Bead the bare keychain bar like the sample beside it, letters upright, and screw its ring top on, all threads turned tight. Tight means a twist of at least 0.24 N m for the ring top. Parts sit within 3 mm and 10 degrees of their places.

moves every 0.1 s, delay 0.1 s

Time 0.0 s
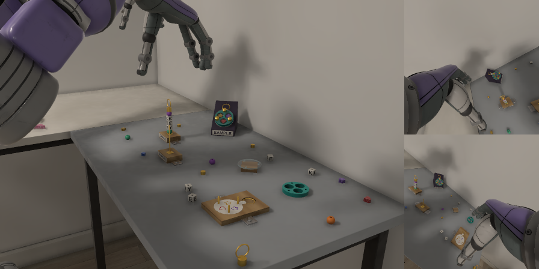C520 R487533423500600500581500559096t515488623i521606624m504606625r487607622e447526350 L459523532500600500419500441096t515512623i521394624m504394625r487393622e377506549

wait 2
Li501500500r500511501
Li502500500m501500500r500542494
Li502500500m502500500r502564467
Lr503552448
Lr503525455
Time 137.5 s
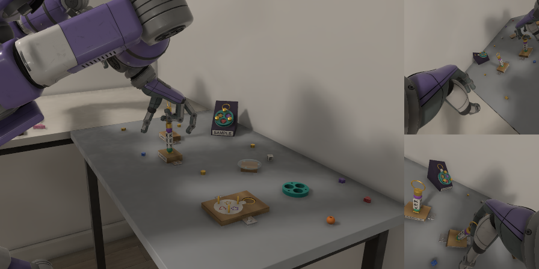C520 R480585489500600500598500518066t509481620i519530593m504593625r490540566e483508420 L431556563500600500400500491036t515479625i524428625m506428625r490460566e338536566

R501500501500472500500
R501500501500472500500
R501500501500472500500e506515471
R501500501500471500500i499500499
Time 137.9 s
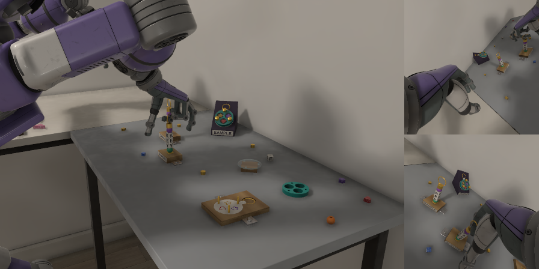C520 R481585490500600500583500556066t509481620i520531593m504593625r490540566e485511408 L431556563500600500400500491036t515479625i524428625m506428625r490460566e338536566

R501500501500472500500
R501500501500472500500i498499499
R501501501500471501500
R501501501500471501500i499498500e499501487
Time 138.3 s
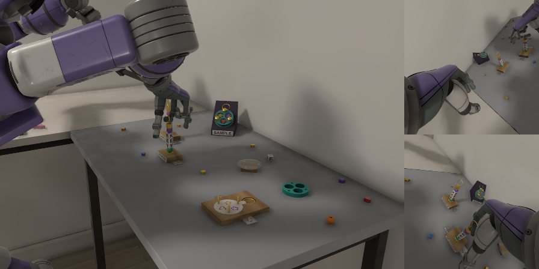C520 R481585490500600500554500584066t509481620i519531592m504593625r490540566e486516398 L431556563500600500400500491036t515479625i524428625m506428625r490460566e339537566

R501500501500471500500i501498500
R500500502500471499500i502499501
R500500502500471500500i502500500
R500500501500471500500i502502500
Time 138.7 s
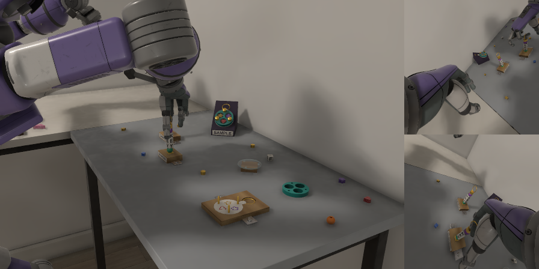C520 R481585491500600500515500599065t509481620i519529593m504593625r490540566e486517395 L431556563500600500400500491036t515479625i524428625m506428625r490460566e338536566

R500500501500471500500i500503499
R500501501500471500500i499504499
R499500502500470500500
R498500502500471500500i498501500e505514514
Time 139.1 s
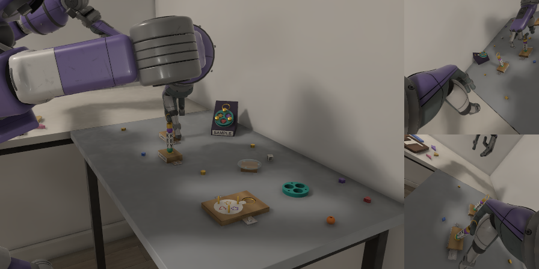C520 R481585491500600500474500597067t509481620i521532592m504593625r490540566e488524396 L431556563500600500400500491036t515479625i524428625m506428625r490460566e338536566

R498500502500471499500i498498501
R499500501500471499500i497495499
R499501501500471500500i498494498
R499501501500474500500i499494498
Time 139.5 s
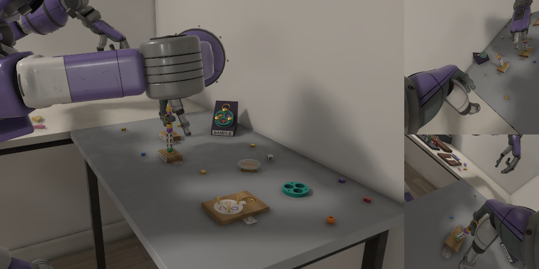C520 R481584492500600500437500577066t509481620i518532593m504593625r490540566e490530403 L431556563500600500400500491036t515479625i524428625m506428625r490460566e338536566

R499500500500482500500i502496499e500502514
R500500500i502500500
Ri503505501
Ri502506502
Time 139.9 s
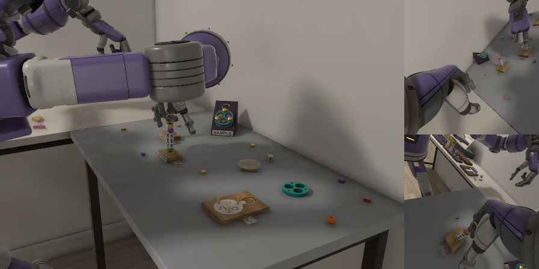C520 R480585492500600500419499559064t509481620i519527592m504593625r490540566e490532409 L431556563500600500400500491036t515479625i524428625m506428625r490460566e338536566

Ri501506502
Ri499506501
Ri499504501
Ri498501501
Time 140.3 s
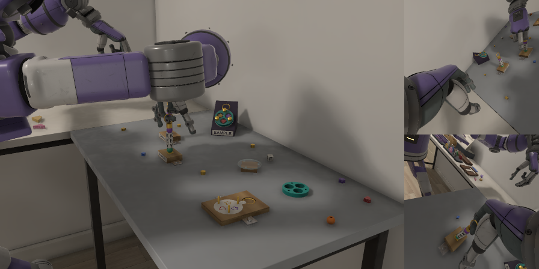C520 R480585492500600500419500559067t509481620i521533593m504593625r490540566e490532409 L431556563500600500400500491036t515479625i524428625m506428625r490460566e338536566

R500500500500504500500i498496501
R501501500500512500500i497495499
R501501499500521500500i498494498
R501500499500530500500i499494498e498488476
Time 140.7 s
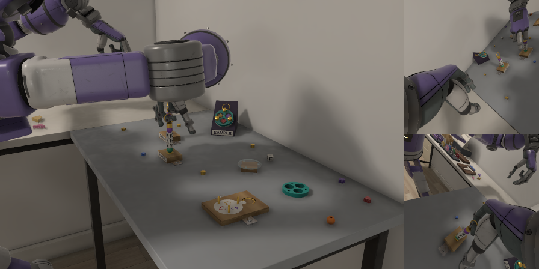C520 R480585492500600500424500565066t509481620i518531593m504593625r490540566e490532407 L431556563500600500400500491036t515479625i524428625m506428625r490460566e338536566

R501500500500537500500i502496499
R501500501500539500500i502500501
R500500503501538500500i502504501e493472488
R500500505501536500500
